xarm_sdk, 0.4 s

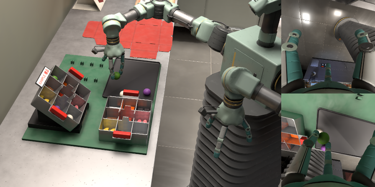R 390 -523 136, -5 11 -99, -85 -53 -1, 96, tips 0 -37 157, 98 56 127, -15 9 155. L 418 233 311, 0 0 -100, 0 -100 0, 142, tips 0 82 147, 71 -41 147, -71 -41 147. Base. Camera 1261 944 1259, -46 -66 -59, -84 54 4
right.set_servo_cartesian([390.2, -523.2, 135.6, -179.1, 6.9, -57.7])
right.set_gripper_position(573)
right.move_thumb(0.0, -37.3, 157.4)
right.move_index(97.7, 56.1, 126.7)
right.move_middle(-15.3, 9.1, 155.1)
left.set_servo_cartesian([418.5, 233.2, 310.6, -179.9, 0.1, 0.1])
left.set_gripper_position(850)
left.move_thumb(0.0, 82.0, 146.6)
left.move_index(71.1, -41.1, 146.5)
left.move_middle(-71.1, -41.0, 146.5)
base.move(0.0, 0.0, 0.0)

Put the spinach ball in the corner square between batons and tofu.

right.set_servo_cartesian([461.1, -419.0, 147.7, -178.3, 7.2, -55.8])
right.set_gripper_position(564)
right.move_thumb(0.0, -35.3, 157.3)
right.move_index(97.1, 56.5, 127.2)
right.move_middle(-15.0, 8.2, 155.4)
left.set_servo_cartesian([418.7, 233.3, 310.5, -179.9, 0.1, 0.1])
